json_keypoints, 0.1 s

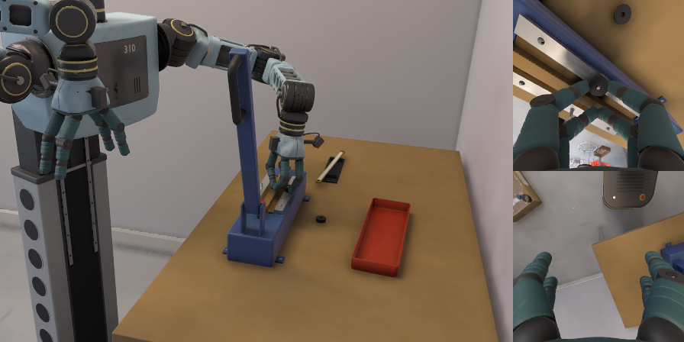R 329 -262 304, 0 0 -100, 0 100 0, 112, tips 19 -66 131, 19 66 131, -19 66 131, -19 -66 131. L 407 238 98, -7 -11 -99, 85 -53 0, 19, tips 19 17 131, 19 -18 131, -19 -6 127, -19 6 127. Base. Camera 1035 -813 640, -51 77 -38, 82 57 3
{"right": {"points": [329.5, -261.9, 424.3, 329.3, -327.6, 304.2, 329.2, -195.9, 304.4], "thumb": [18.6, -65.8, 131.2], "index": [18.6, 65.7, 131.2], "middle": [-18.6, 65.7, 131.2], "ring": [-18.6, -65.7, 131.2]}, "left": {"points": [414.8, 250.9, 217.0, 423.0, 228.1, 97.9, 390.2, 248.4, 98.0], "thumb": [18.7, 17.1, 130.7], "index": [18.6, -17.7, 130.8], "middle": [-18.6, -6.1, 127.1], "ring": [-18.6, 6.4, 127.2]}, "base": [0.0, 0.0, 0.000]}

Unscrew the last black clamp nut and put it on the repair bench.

{"right": {"points": [329.3, -261.8, 424.4, 329.1, -327.5, 304.4, 329.1, -195.8, 304.5]}, "left": {"points": [415.9, 251.2, 217.5, 427.9, 236.7, 98.4, 404.4, 235.6, 98.5], "thumb": [18.7, 6.7, 127.2], "index": [18.6, -1.0, 124.7], "middle": [-18.6, -3.1, 126.1], "ring": [-18.6, 2.8, 125.2]}}
